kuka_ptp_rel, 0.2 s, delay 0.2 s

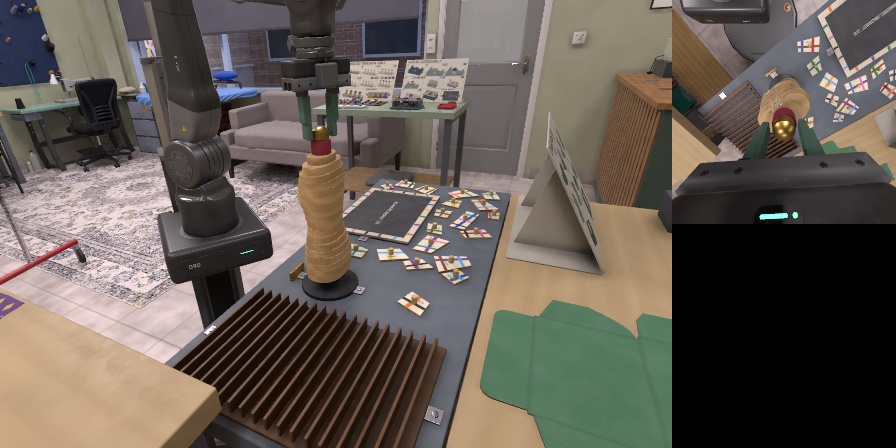R joints -38 11 88 0 81 33, 402 180 324, 0 0 -100, -9 100 0, 40. Torso joints 432. Base. Camera 1027 -102 464, -81 39 -43, 46 89 -5

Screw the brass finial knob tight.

PTP_REL {A1 0.02, A2 -0.08, A3 0.18, A4 -0.03, A5 -0.17, A6 -22.36}
